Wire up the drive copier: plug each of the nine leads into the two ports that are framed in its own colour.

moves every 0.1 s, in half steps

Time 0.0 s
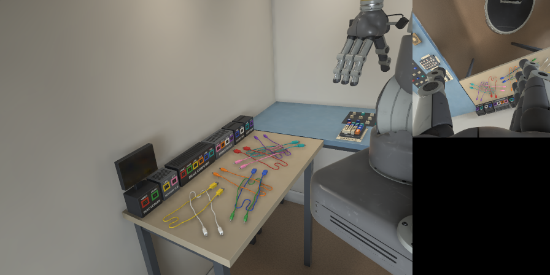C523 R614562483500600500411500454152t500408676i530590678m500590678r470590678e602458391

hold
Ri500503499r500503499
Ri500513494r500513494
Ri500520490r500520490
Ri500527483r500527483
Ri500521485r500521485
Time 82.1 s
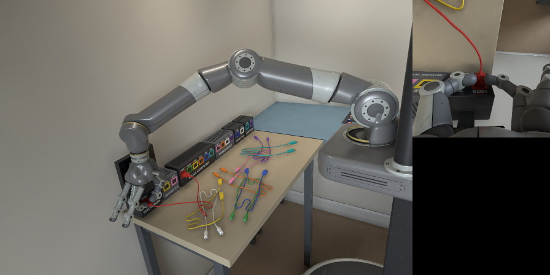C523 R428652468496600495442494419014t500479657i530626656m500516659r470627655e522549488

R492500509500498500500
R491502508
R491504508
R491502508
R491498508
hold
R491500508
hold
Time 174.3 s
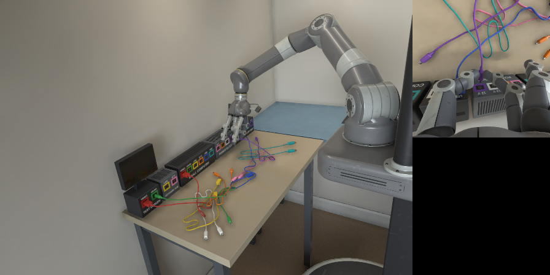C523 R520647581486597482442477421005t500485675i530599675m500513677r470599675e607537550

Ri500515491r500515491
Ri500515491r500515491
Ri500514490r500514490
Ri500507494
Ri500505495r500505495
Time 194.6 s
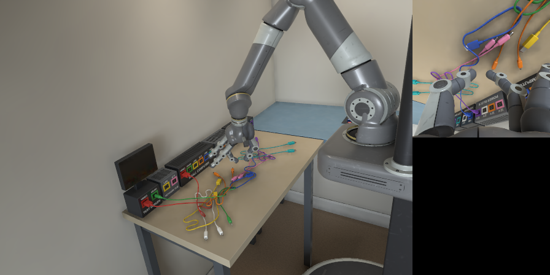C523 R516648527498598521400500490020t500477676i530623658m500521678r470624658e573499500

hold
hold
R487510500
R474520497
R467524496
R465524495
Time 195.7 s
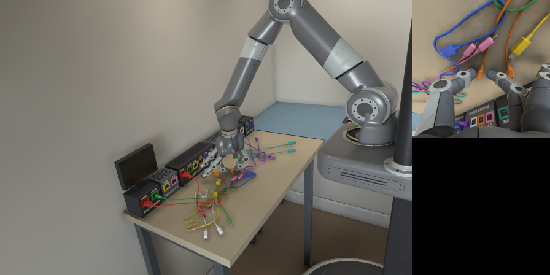C523 R505658527499598521400501491020t500477675i530623658m500521678r470624658e561508504

hold
hold
Rt500504500m500495500
R500504500499502502500
Rm500495500
Rt500504500m500495500
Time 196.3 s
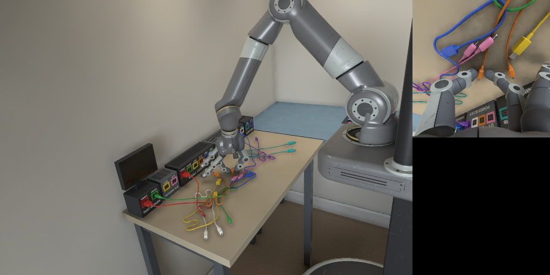C523 R506658527498598520400500492014t500480675i530623658m500517678r470624658e561508504

Rm500495500
R500502500t500504500m500495500
R500490497t500499500m500499499
R499472494500498500500t500509496i500499500m500485493r500499501
R501454493t500519492i500496503m500471485r500495504
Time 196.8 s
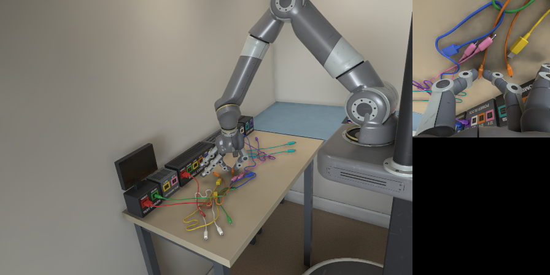C523 R505655526498598520400500491004t500483675i530622659m500510676r470624658e563507503

R502446494t500522490i500493506m500468482r500491507
R505454507500494503500t500498502i500506495m500505504r500503497
R506466521499484504500t500500502i500509492m500503504r500506495
R511480540498472506500m500502503
R516492557498462509500t500503501
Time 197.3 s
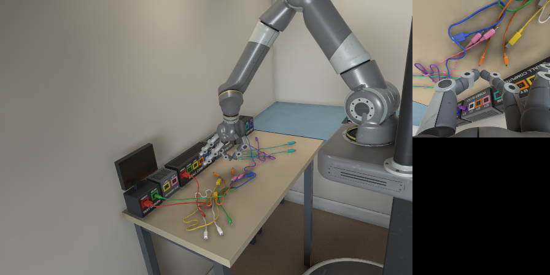C523 R507645530493598520402497478000t500485676i530621660m500507678r470625657e573501503

R514498547498468509500t500504500
R508498522t500505500
Rt500507497i500503497m500489495r500499501
Rt500506497i500495504m500490496r500491507
Rt500503499i500494505m500494498r500491508
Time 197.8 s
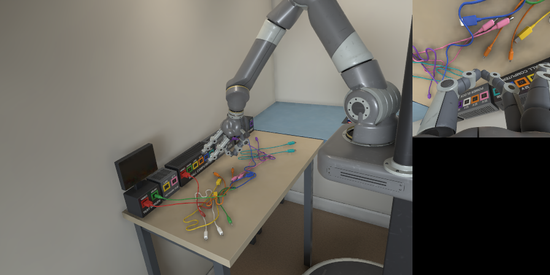C523 R508644536486598517407493465000t500488676i530619662m500507678r470622659e579500507

Ri500498501m500495498
R499488502492500494500t500500499i500503498m500498499r500499501
R497474503483498486500t500494499i500505496m500507499r500504496
R498468506478498482500t500490500m500513500r500508493
R496470505477500481500t500490500i500505496m500513500
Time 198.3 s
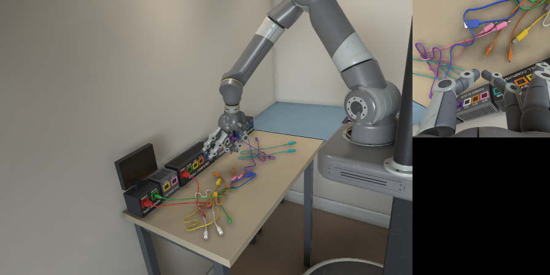C523 R509640536494600507407497464006t500483676i530616664m500513677r470620661e581502512

R496480502484500487500i500505496r500505496
R498492499t500497500i500505496
Ri500505495
Ri500504496
Ri500505496
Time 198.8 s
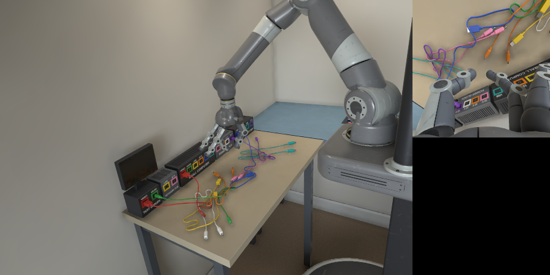C523 R508637536500600500407500464021t500477676i530620661m500521678r470625657e581504515

Rt500493503m500507503
Rt500473507i500504496m500527506
Rt500451505i500501499m500550504
Rt500444499m500557498
Rt500454493m500542494
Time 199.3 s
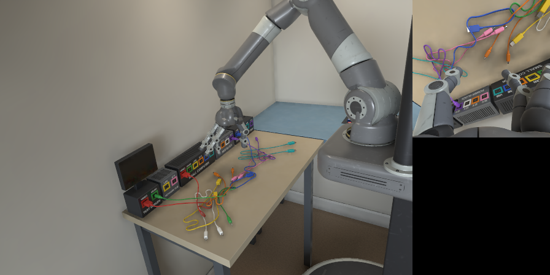C523 R508637536500600500407500464110t500435683i530625657m500569684r470625657e581504515

Rt500472493
Rm500508497
hold
Rt500500499m500499500
R500502500t500510500m500490500
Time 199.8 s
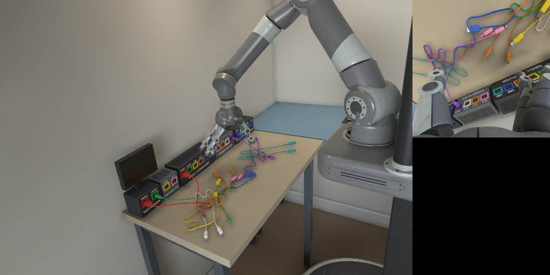C523 R508637536500600500407500464152t500409677i530625657m500590678r470625657e581504515

R500504497500502500500t500511500m500489500
R500504497t500510499m500490499
R500504497500502500500t500508499m500490499
R498504496t500507499m500489499
R498504496499502502500t500506500m500489500
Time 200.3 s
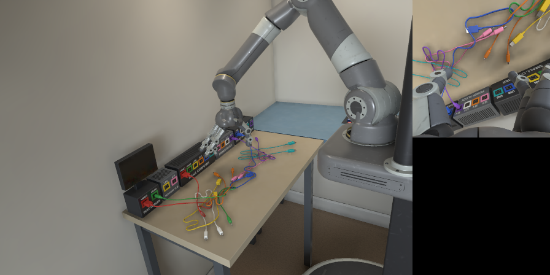C523 R508638536500600500406500466123t500424676i530625657m500571678r470625657e580505515

R499504494t500506500m500488500
R501504496500502500500t500507499m500487500
R498506496t500508499m500488500
R498506496500502500500t500508499m500488500
R500504497500504500500t500509500m500488496
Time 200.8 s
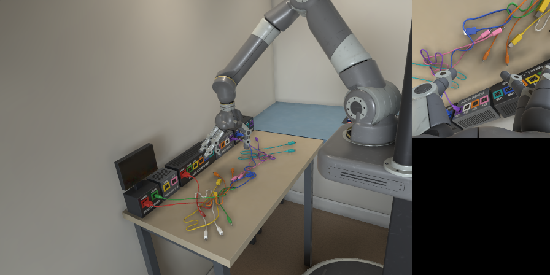C523 R507639534500600500405500468095t500434676i530625657m500552678r470625657e580505515

R499504494500504500500t500509500m500488491
R498508493500504500500t500510500m500487484
R498510493500504500500t500510500m500488486
R498508493500504500500t500510500m500489492
R498508493499504502500t500512493m500490498
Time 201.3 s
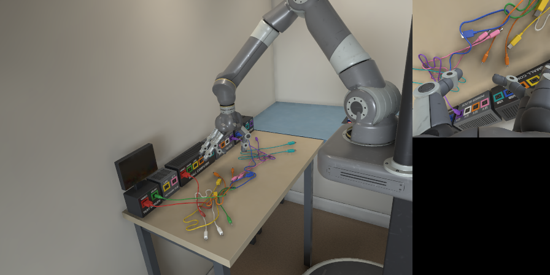C523 R507641533500600500404500472061t500447676i530625657m500532661r470625657e578506515

R498508493499504502500t500512488
R498510493500504500500t500512484m500495500
R498510493500504500500t500512488m500495500
R498508493500504500500t500509493
R499508492500504500500t500507498
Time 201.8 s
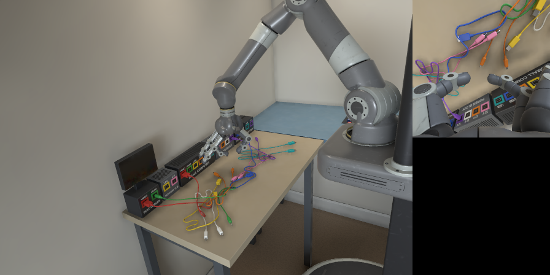C523 R506644531499600500403499476032t500467658i530625657m500522661r470625657e577506515

R498510490500504500500t500505500
R498510493t500505501
R499510494500502500500t500503500m500498499
R501510496502504501500t500506498i500496504m500491496r500497502
R498510496t500504500i500499500m500500499r500499500
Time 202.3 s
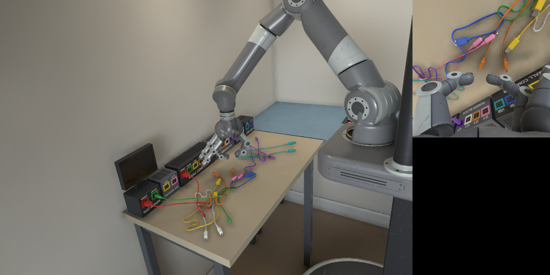C523 R506647529499600500402499479021t500474657i530624658m500518659r470624658e575507515

R498510496499502502500t500505498i500498502m500495497r500499501
R498510496t500501501i500502498m500505502r500502498
R499510494500502500500m500504502
R499510494500504500500
R498510496i500504496
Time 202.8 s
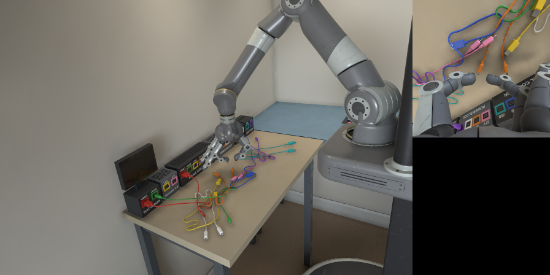C523 R506650527499600500402498481020t500477658i530621660m500521660r470620661e573508516

R500510497500502500500r500503497
R500508497i500505496r500503497
R498508496500502500500r500506495
R500506497i500502498
R500506500r500505496
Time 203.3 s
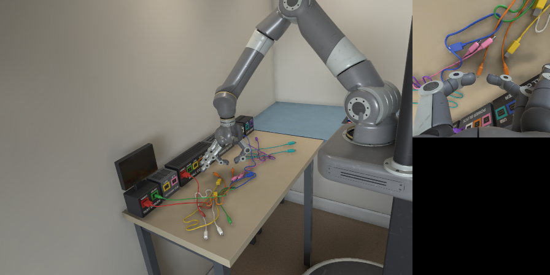C523 R505652527499600499401499483021t500476658i530625657m500521660r470622660e571509516

R500504500r500503497
R500504500
R500504500
R500504500
R500504500
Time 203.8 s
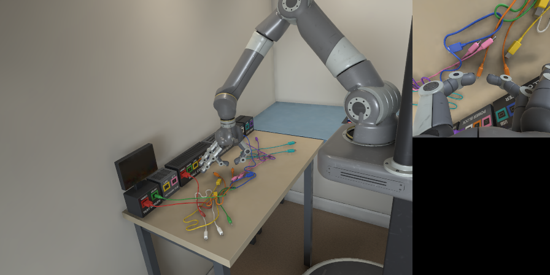C523 R505654527499600499401498483021t500476658i530625657m500521660r470625657e571510516

R498506499
R498506499
R500504500
hold
R501502498
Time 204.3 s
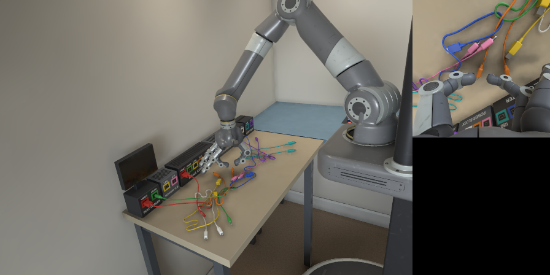C523 R505655527499600499401498483021t500476658i530625657m500521660r470625657e570511517

hold
R500500500
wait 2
R500512500500504500500
R500524503500506500500
R500530503500506500500
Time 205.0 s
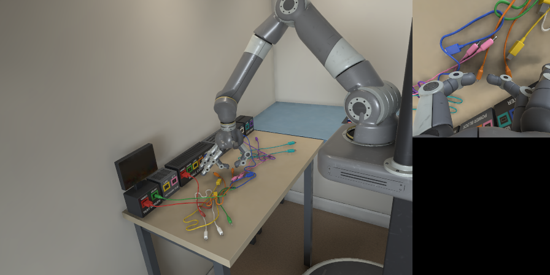C523 R505658527499600499401499485021t500476658i530625657m500521660r470625657e568512517

R502528501
R500524500
R500520500
hold
hold
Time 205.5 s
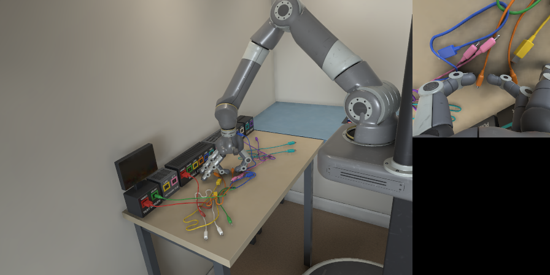C523 R505663527499600499401499487021t500477658i530625657m500521660r470625657e565515519

hold
Rt500504500m500496500
R500502500502502501500t500505500m500495500
Rm500495500
R500500500500500500500t500504500m500495500
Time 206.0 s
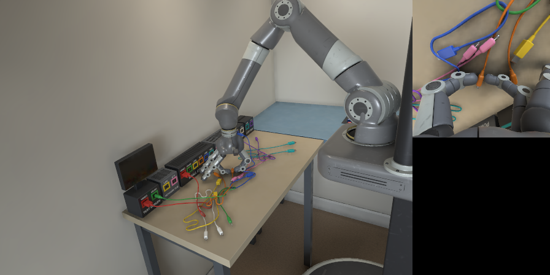C523 R505663527498600500401498488012t500481657i530625657m500516660r470625657e565515518

Rm500495500
R500498500t500498500m500499500
R500486500t500506497i500497503m500489494r500496503
R500470500t500513492i500493506m500478486r500493506
R500454500t500518489i500493506m500472480r500493506
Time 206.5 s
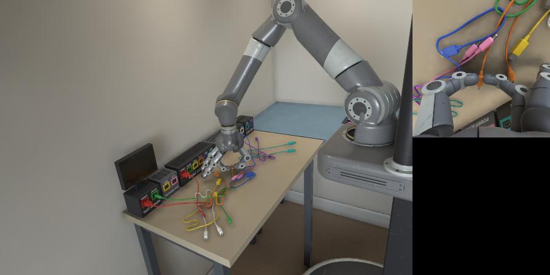C523 R505659527498600500401498488006t500483657i530620661m500512659r470620661e567513517

R502446501499498502500i500492506m500473482r500492506
R502452510499492502500t500517490i500492506r500492506
R506464521499486504500i500492506r500492505
R511480537497474510500i500492505r500492505e550498530
R515492551496464515500i500492505m500473481r500492505e561512552
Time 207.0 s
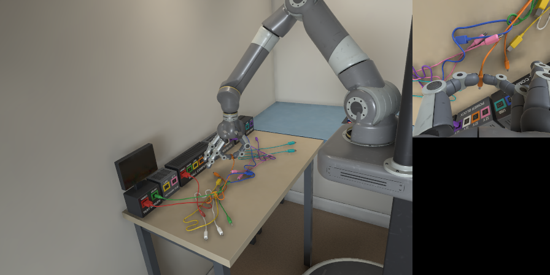C523 R507649533492600498404492472005t500483657i530608670m500512659r470608669e577508518

R520496565493456518500i500493504r500492505
R519498569491450518500i500493504r500492505
R519498572489450517500i500494503r500491504
R521498573488450518500
R518500571486450517500i500496502r500495502
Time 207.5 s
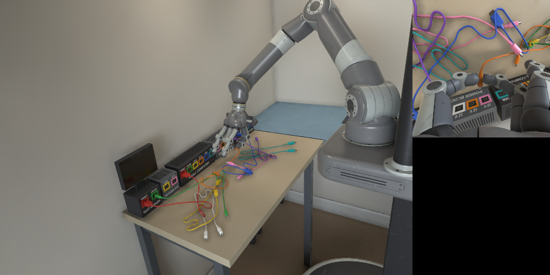C523 R512648552480596482430473433005t500483657i530599674m500512659r470596675e599519538

R504506565488460511500
R489516558491470508500i500496501
R477518541496484505500
R480516525
R487508510
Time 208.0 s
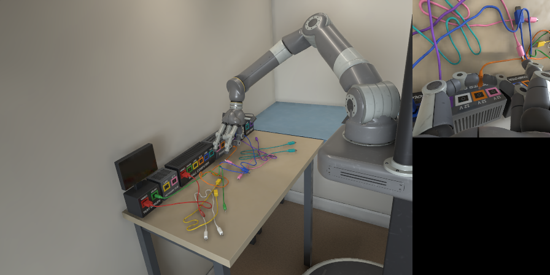C523 R509651563479594472445466424005t500483657i530595676m500512659r470594676e601535549

R495502503500498500500
hold
hold
hold
Ri500508497r500508497
Ri500517491r500517490
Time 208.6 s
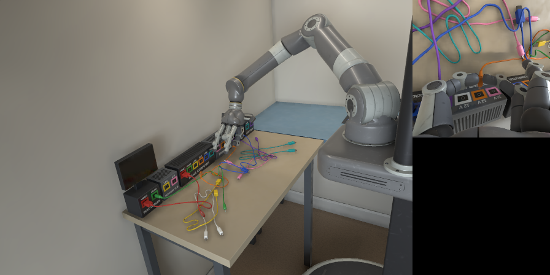C523 R508652564480594472446465423005t500483657i530597675m500512659r470597675e600536549

Ri500517490r500517490
Ri500516489r500516489
Ri500515489r500514490
Ri500511491r500511491
Ri500508493r500508493
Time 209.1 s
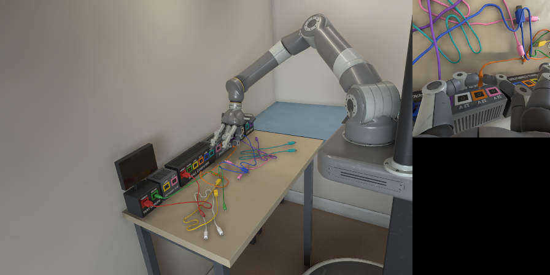C523 R508652564480594472446465423005t500483657i530622659m500512659r470621660e600536549

Rr500505496
hold
hold
R492500507
R483502512502498501500
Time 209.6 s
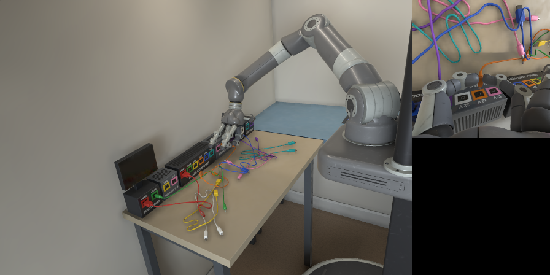C523 R508652564480594472446465423005t500483657i530626655m500512659r470626656e599536549

R483504512
R487502510500498500500
R491500511
R492502509
hold
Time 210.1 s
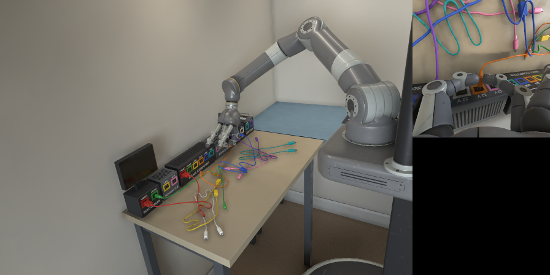C523 R504652566480594473447466422005t500484657i530626655m500512659r470626656e596538549

R498502506
hold
hold
hold
R495502506
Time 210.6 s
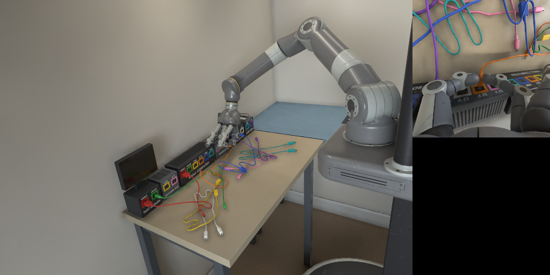C523 R504652566480594473446467422005t500483657i530626655m500512660r470626656e596538549

R491500508
R490502510
R487502510499496502500
R486502512
R486504512
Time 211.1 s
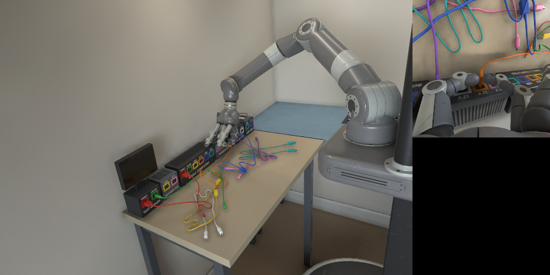C523 R503652567481594473447467422005t500483657i530626655m500512659r470626656e595539550

R485504509
hold
R487504510
R488504511
R488506511
R487506510
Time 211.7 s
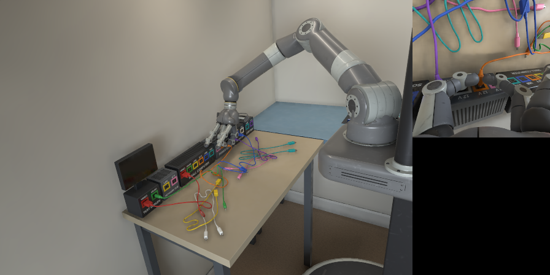C523 R503652567481594473446467422005t500484657i530626655m500512659r470626656e594539550

R487504510
R487500510
R487502510
hold
hold
hold
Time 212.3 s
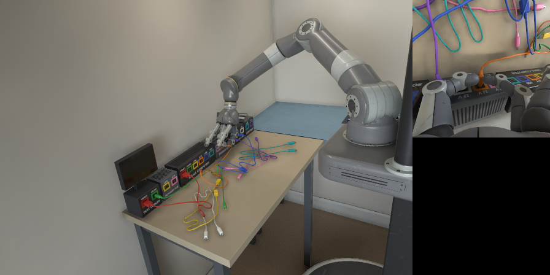C523 R503652568481594473447467422005t500484657i530626655m500512659r470626656e594539550

hold
R493502505t500509495m500485491
R499500502t500501500m500499500
R500498500499498502500t500498500m500501500
R500500500t500497500m500502500
R508504493505496497500t500496499m500502499
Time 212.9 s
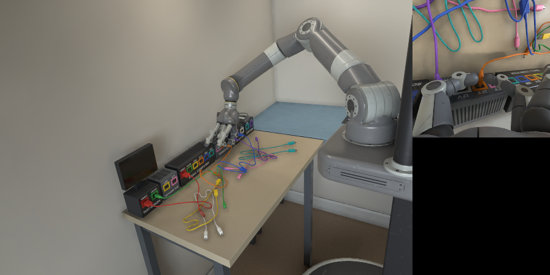C523 R503651567480594473448466422010t500482657i530626655m500515661r470626656e595538549

R514508486510494490500t500495500m500505499
R516508480512494489500t500495501i500499501r500499501
R515506481513496490500
R509504489t500500501
Ri500499501
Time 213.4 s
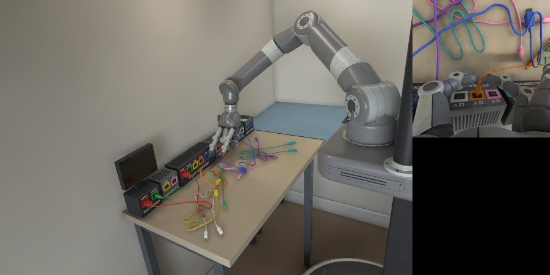C523 R507653564488598482449479417020t500477658i530625656m500520660r470625656e592532545

hold
Rt500501500
R501498498501500498500
hold
R500500500t500504500m500496501
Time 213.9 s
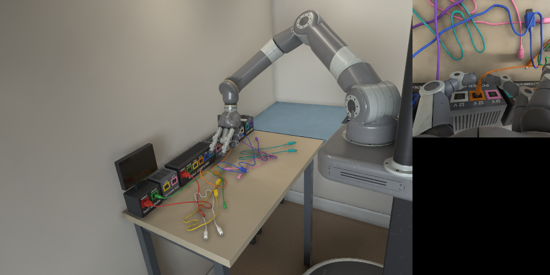C523 R507653564489598483449479417018t500478658i530625657m500520660r470625657e591531545

Rt500505500
Rm500495500
Rt500504500m500495500
Rt500503500m500495500
Rt500504500m500495500
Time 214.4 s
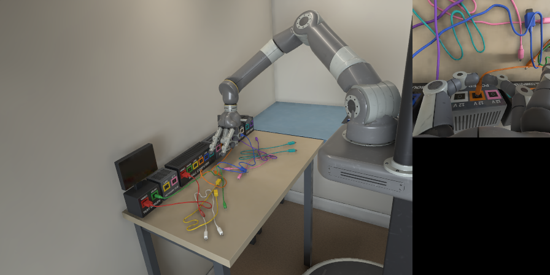C523 R507653564489598482449479417006t500484658i530625657m500513661r470625657e591532545

Rt500504500m500494500
Rt500504500m500494500
Rt500505499m500494499
Rt500505499m500496498
Rt500503499m500498498
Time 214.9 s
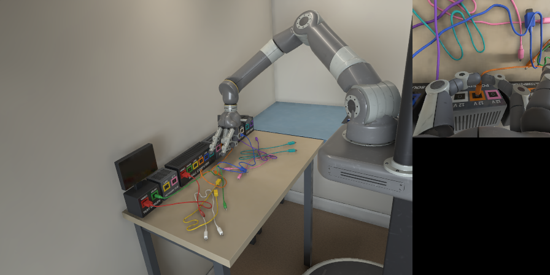C523 R507653564489598482448479417000t500487659i530625657m500510662r470625657e591532545

Rt500505496i500497503m500490494r500498502
Rt500507495i500493506m500485492r500493506
Ri500493506m500486492r500492507
Ri500492506r500492506
Rt500508495i500492506m500487492r500492506
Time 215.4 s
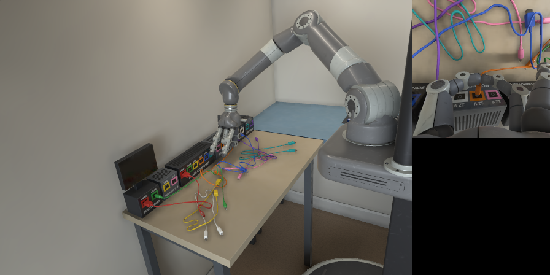C523 R507653564489598482448479417000t500488658i530617663m500507660r470617663e591532545

Rt500509494i500492506m500484490r500492506
Rt500511493i500492505m500482488r500492505
Rt500512492i500492505m500480486r500492505
Rt500514491i500492505m500478485r500494504
Ri500492505m500477484r500493504
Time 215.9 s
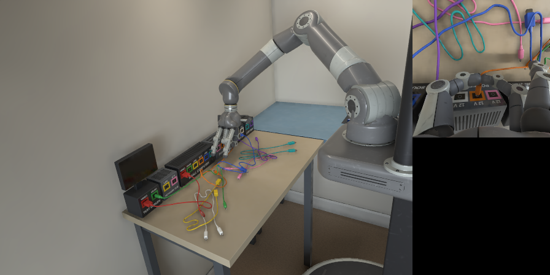C523 R507653564489598482448479417000t500489657i530605671m500506660r470606671e591532545

Ri500493503r500495503
Ri500496502r500498501
Ri500497501r500498501
R497500503i500496501
R495498506
R494498508i500498501r500499500
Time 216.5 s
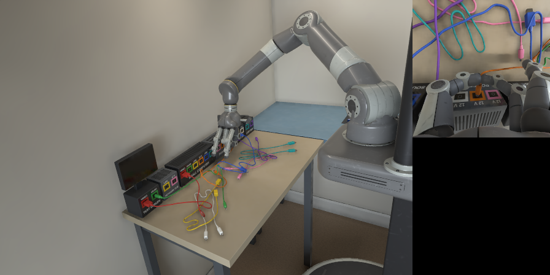C523 R507653564489598482448479417000t500489657i530595676m500506660r470600674e591532545

R490498510r500499500
R488498511r500498501
R486498512r500497501
R484498510
Rr500498501
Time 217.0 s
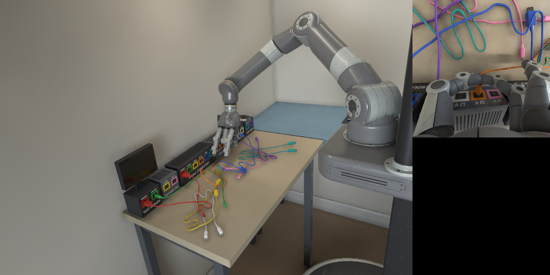C523 R507653564489598482448479417000t500489657i530594676m500506660r470596676e591533545

R485494509r500498501
hold
R490496510r500499500
R494500508
R494502508
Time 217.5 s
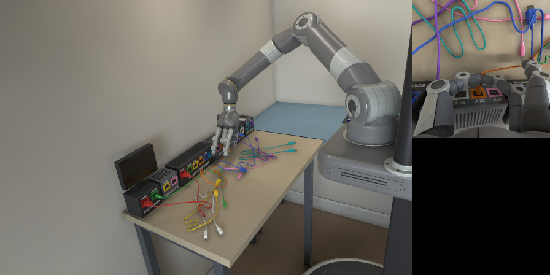C523 R506653565489598482448479417000t500489657i530594676m500506660r470594676e590533545

R492502507500498500500
R491500505
R489498504
R491496505
R492496509
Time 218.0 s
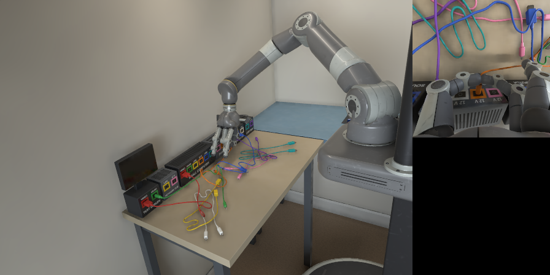C523 R506653565489598482448479417000t500489657i530594676m500506660r470594676e590533545

R491498508
hold
R492498507
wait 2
R496498505t500512492i500503499m500480486r500503499
R500500500t500502496i500515492m500494493r500514493
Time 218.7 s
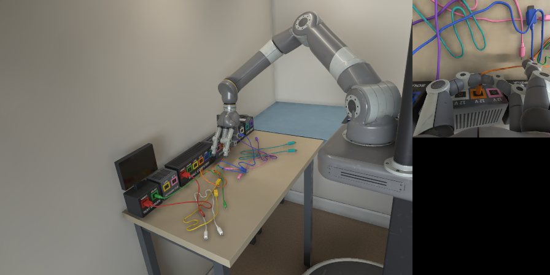C523 R506653565489598482449479417000t500489657i530597676m500506660r470597675e591532545

R500498500t500491500i500521488m500509499r500521487
R499496502t500488501i500520488m500515501r500523485
R500486500t500487502i500515489m500516502r500517487
R504476495i500509492m500510501r500510492e511490496
R500472484501500498500t500497500i500505496m500503500
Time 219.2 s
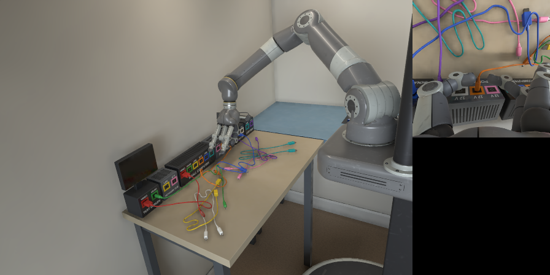C523 R506650564489598483449479417024t500476658i530620661m500523660r470621660e592531545

R493472474504502498500i500505496r500505496
R481478459505502497500m500499500
R473484445507502495500r500502498
R462484429508504493500i500502498
R455480415511506493500
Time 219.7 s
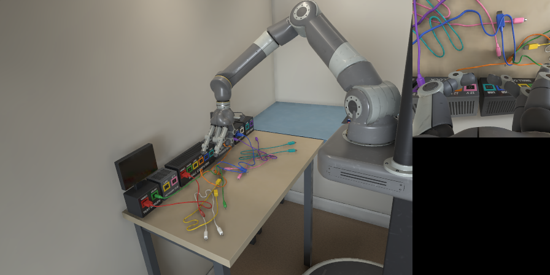C523 R499644549493599489445487417023t500476658i530623659m500522660r470625657e586523537

R452478407511506493500
R452480407511506493500
R457482419509504492500
R464484433508502493500e459490465
R474488453505502497500
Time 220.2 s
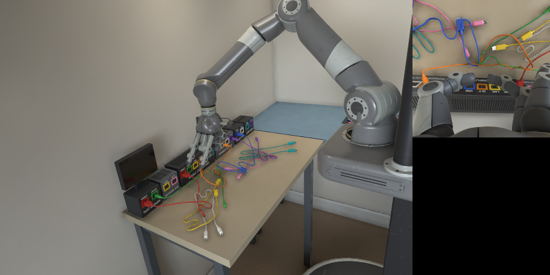C523 R488639527499600499441499419023t500476658i530623659m500522660r470625657e571515523

R484494469504502498500
R493496484
hold
hold
hold
